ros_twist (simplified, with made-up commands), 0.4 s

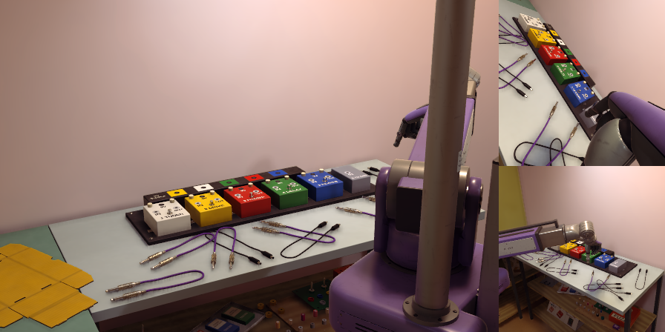R 331 -523 223, 0 0 -100, 100 0 0, 65, tips 15 -10 122, 16 103 119, 6 38 90, -9 33 84, -20 34 78. Base. Camera -429 1071 797, 61 -72 -34, -77 -64 -2

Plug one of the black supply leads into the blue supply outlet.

twist: {linear: {x: 0.010, y: -0.012, z: -0.010}, angular: {x: 0.00, y: 0.00, z: -0.13}}
gripper: {position: 0.056}
thumb: {thumb_x: 0.000, thumb_y: 0.019, thumb_z: 0.000}
index: {index_x: 0.000, index_y: -0.015, index_z: 0.004}
middle: {middle_x: 0.002, middle_y: 0.000, middle_z: -0.005}
ring: {ring_x: 0.000, ring_y: 0.001, ring_z: -0.004}
little: {little_x: 0.001, little_y: -0.001, little_z: -0.005}
cmd_vel: {linear: {x: 0.000, y: 0.000}, angular: {z: 0.000}}
